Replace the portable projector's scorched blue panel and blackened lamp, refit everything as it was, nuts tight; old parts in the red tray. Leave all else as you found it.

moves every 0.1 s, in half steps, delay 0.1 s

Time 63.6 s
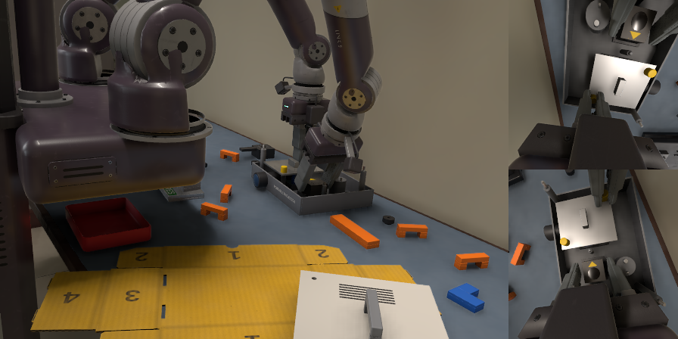C518 R533583485480588542591501541050e517471441 L530579515500600500409500459012e486468506

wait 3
R499498501
hold
hold
R497498500
hold
hold
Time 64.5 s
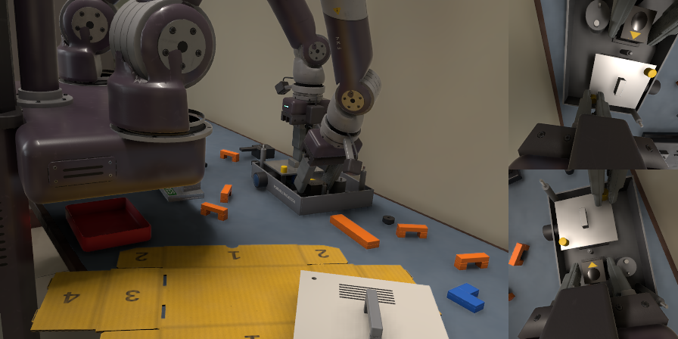C518 R533583485480588542591501541050e517471442 L530579515500600500409500459012e486468506

R500498500500502500460
R500498500500502500460
R499498499501500499460
R499500499501500499490
R499500499500500500490
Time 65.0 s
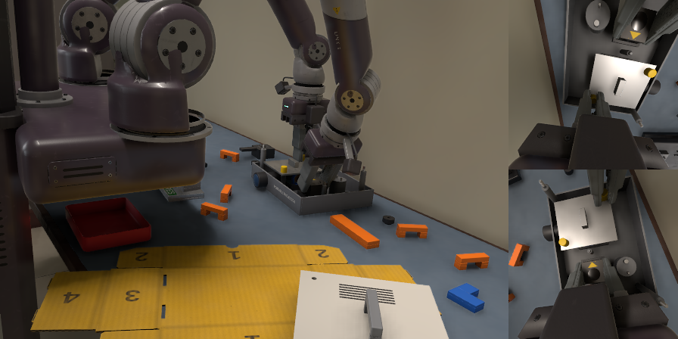C518 R533583485481588543592501540036e517471441 L530579515500600500409500459012e486468506

R497502500500500500490
R497504500
R497512503
R497520503
R496522504 L500492500
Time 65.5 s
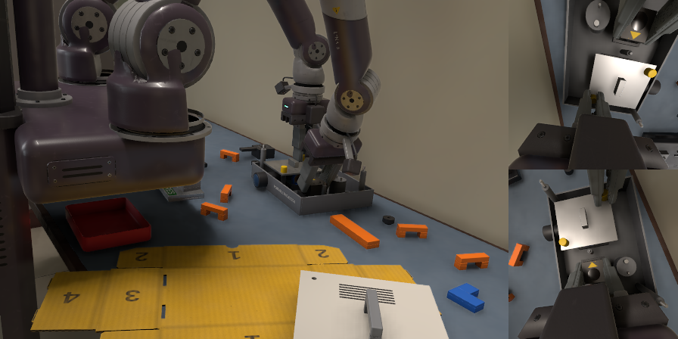C518 R533583485481588542592501540036e517471442 L530579515500600500409500459012e486468506

R496526504 L500486500
L499482499
L500482500
L499474504
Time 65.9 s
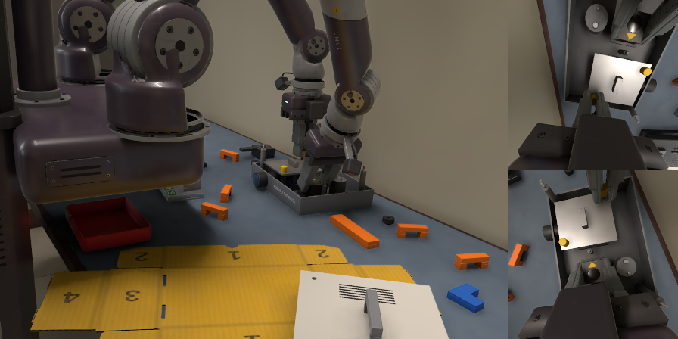C518 R533583485480588543592501540036e517472442 L530576515500600500409500459012e485467506

L496470513
L482486536
L471508561
L465530574
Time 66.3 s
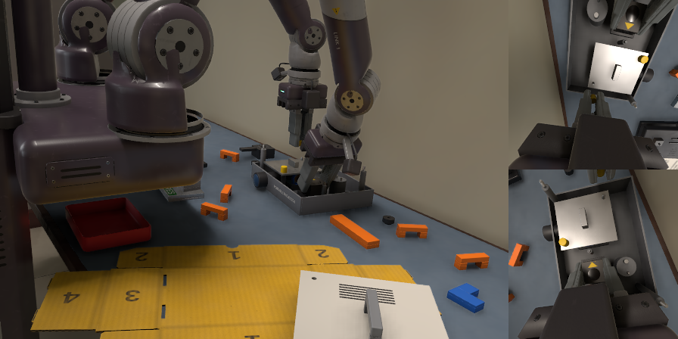C518 R533583485481588543592501540036e517472442 L527572520501600500409500459012e482463508

L463544576
L467552569
L471554559
L481548540
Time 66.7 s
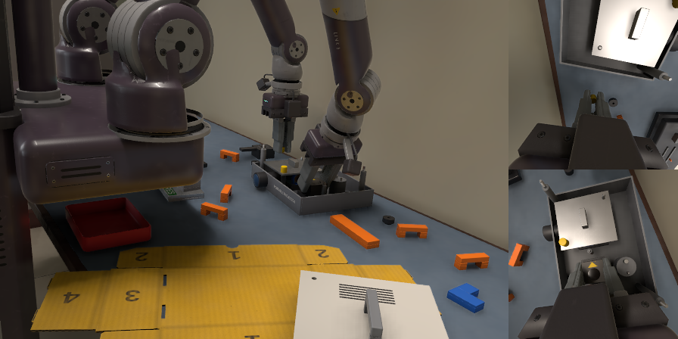C518 R533583485481588543592501540036e517472442 L520582535500600499409500459012e482468518

L489540523
L496530510
L499522504
L501512501
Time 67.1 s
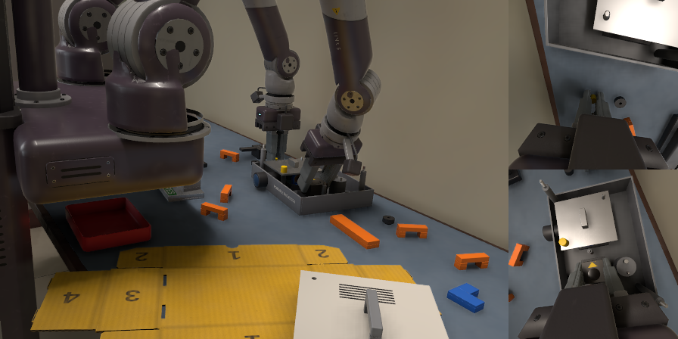C518 R533583485481588543592501540036e517472442 L517589539500600500409500459012e483474523

hold
hold
L501504501500498500514
hold
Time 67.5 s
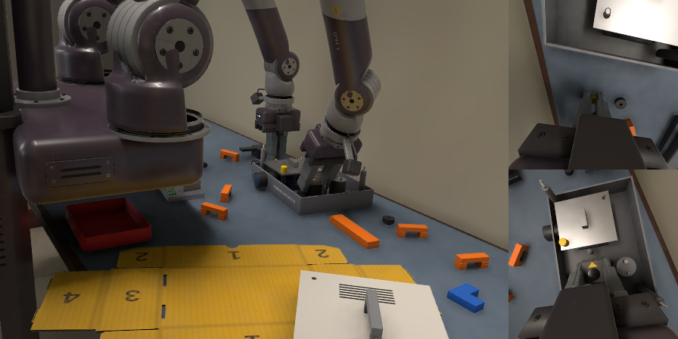C518 R533583485481588543592500540036e517472442 L517590539500600500409500459013e483474523

L501504501500500500500
hold
L500490500
L501468499
L503442491
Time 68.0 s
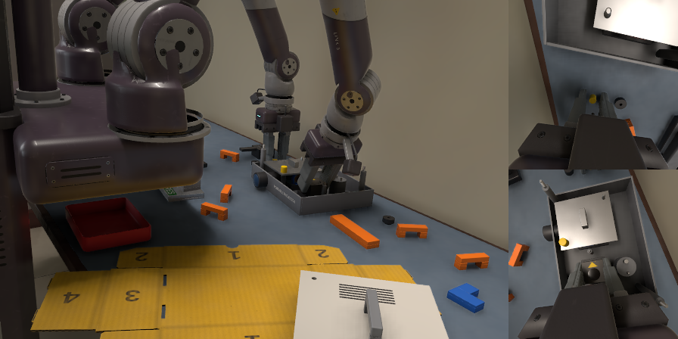C518 R533583485481588543592501540036e517472442 L517589539500600500409500458026e483474523

L502422477
L503418456
L504428435
L505446416
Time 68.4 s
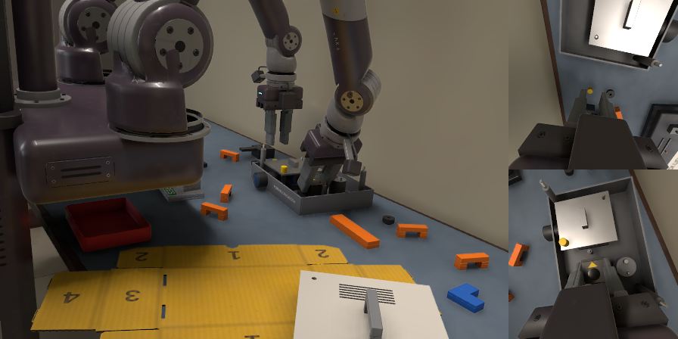C518 R533583485481588543592500540036e517472442 L517574534501600500409501458026e477462517

L507464404
L507482398
L505496397
L504510401
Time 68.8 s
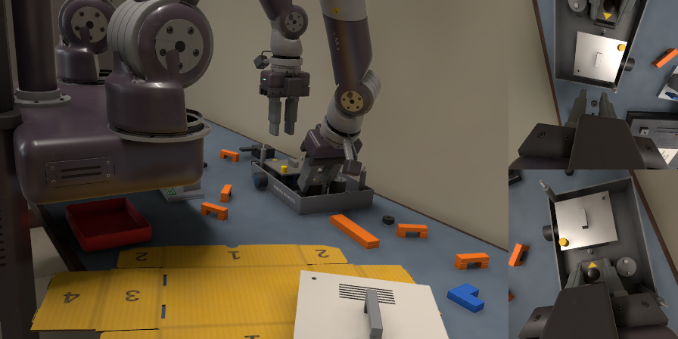C518 R533583485481588543592500540036e517472442 L518565514501600501409501458026e474455504

L505522408
L504530426
L505536455
L504530476
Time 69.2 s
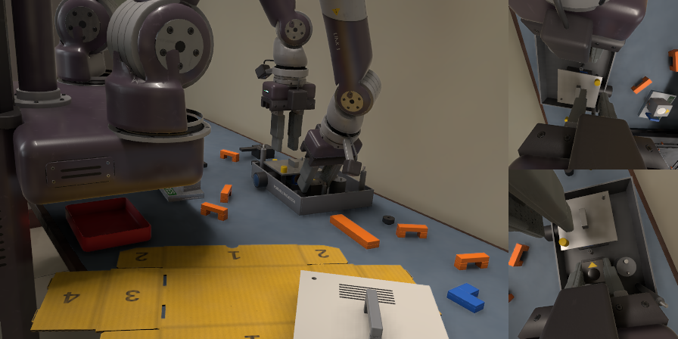C518 R533583485481588544592500540036e517472442 L519569495500600501409501458026e476457494

hold
hold
L501502501
hold
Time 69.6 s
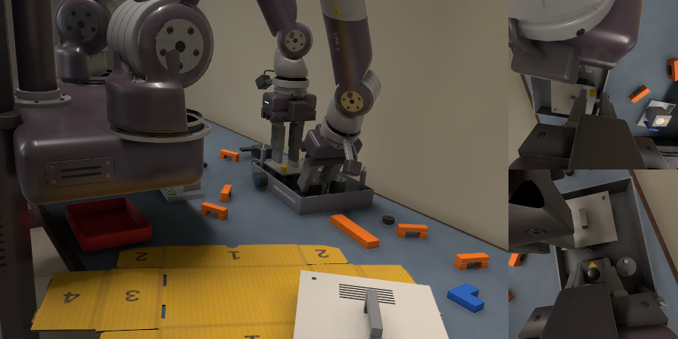C518 R533583485481588543592500540036e517472442 L519573492500600500409500458026e478459493

L500504503
L500508506499500501500
L500516506
L501522504
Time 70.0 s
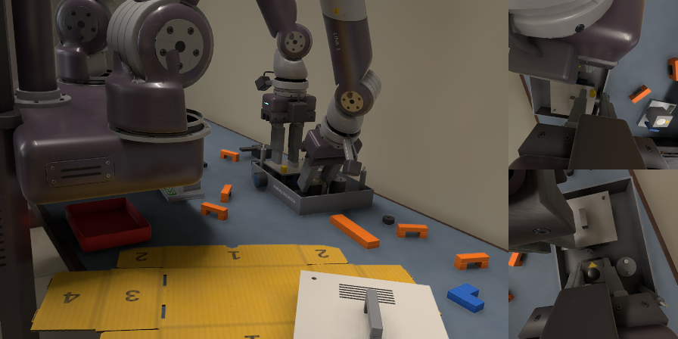C518 R533583485481588543592500540036e517472442 L519574492500600500409500459026e479460493

L501522504
L501518501
L501512501
hold
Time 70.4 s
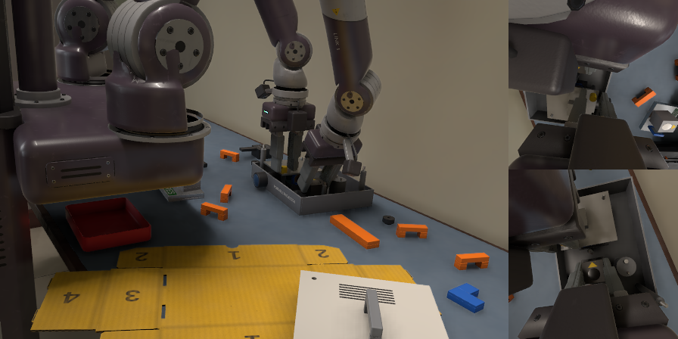C518 R533583485481588544592500540036e517472442 L519578492500600500409500458026e481463493

hold
hold
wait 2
L501502504
L503504506
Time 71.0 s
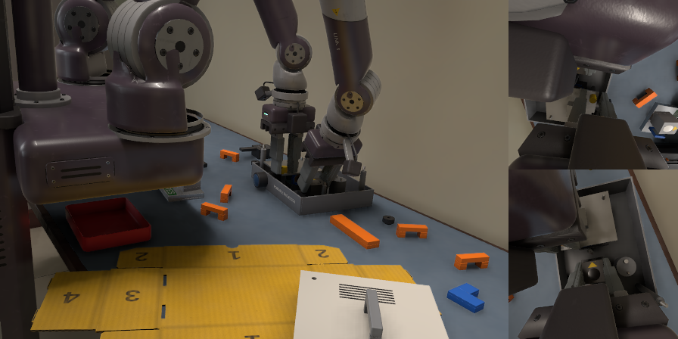C518 R533583485481588544592500540036e517472441 L519579492500600500409500459026e482463493

hold
hold
L501500501500500500474
hold
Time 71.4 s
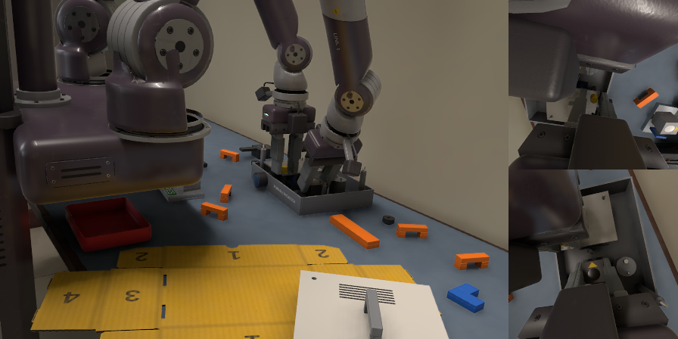C518 R533583485481588544592500540036e517472441 L519579493500600500409500458026e482463494

hold
hold
hold
L503496503
L503488503
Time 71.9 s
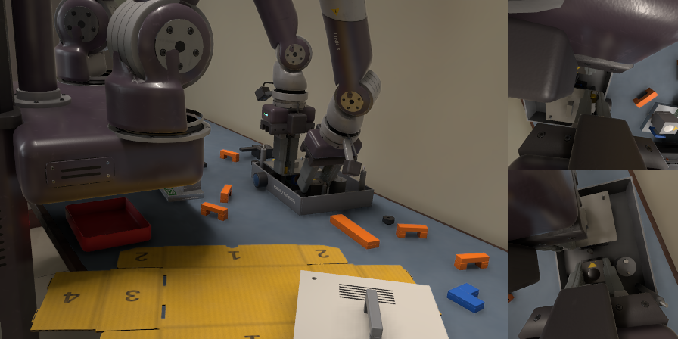C518 R533583485481588544592500540036e517472441 L519579493499600500409499458012e482463493

L503480503
L503478503
L500476506
L496466510
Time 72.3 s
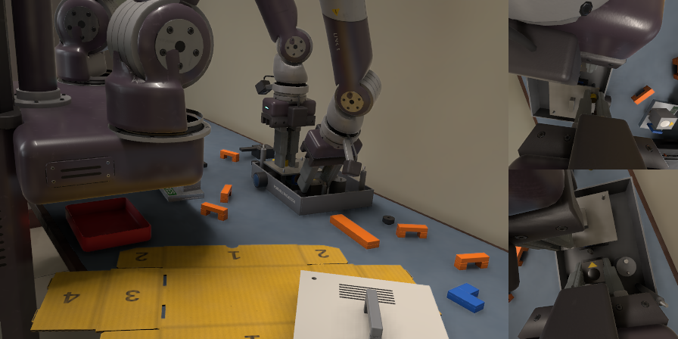C518 R533583485481588544592500540036e517472441 L519575493500600500409500459012e480461494

L481458529
L464458552
L452470570
L445482580
